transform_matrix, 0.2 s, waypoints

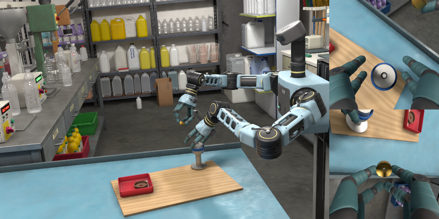R 588 -98 190, 40 31 -86, 84 25 48, 24, tips 18 -20 131, 19 20 131, -19 6 127, -19 -8 127. L 531 50 137, 49 -41 -77, -64 -77 0, 72, tips 19 44 131, 19 -44 131, -19 -45 131, -19 45 131. Base. Camera 582 1732 771, 4 -96 -27, -100 -2 -8
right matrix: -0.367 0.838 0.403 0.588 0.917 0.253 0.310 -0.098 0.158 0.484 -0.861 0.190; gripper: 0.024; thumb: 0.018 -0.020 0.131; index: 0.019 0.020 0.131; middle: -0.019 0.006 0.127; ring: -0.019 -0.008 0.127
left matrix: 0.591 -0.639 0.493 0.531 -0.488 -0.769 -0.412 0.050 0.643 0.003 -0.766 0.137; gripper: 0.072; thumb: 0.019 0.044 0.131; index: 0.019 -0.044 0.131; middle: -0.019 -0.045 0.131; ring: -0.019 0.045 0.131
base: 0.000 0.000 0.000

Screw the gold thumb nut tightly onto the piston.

right matrix: -0.429 0.847 0.315 0.576 0.897 0.359 0.257 -0.065 0.104 0.393 -0.914 0.190; gripper: 0.009; thumb: 0.018 -0.011 0.128; index: 0.019 0.005 0.126; middle: -0.019 0.005 0.126; ring: -0.019 -0.007 0.127
left matrix: 0.491 -0.686 0.537 0.528 -0.440 -0.727 -0.527 0.053 0.752 0.022 -0.659 0.123; ring: -0.019 0.044 0.131
